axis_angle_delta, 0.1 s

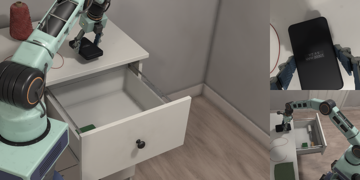R 727 141 300, 17 28 -94, 85 -53 0, 86. Camera -723 -554 1251, 77 24 -59, 35 -94 6

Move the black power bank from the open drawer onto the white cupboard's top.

position: 0.5 0.8 -2.0; rotation: 0.52 -0.83 -0.21 0.5; gripper: 7.7
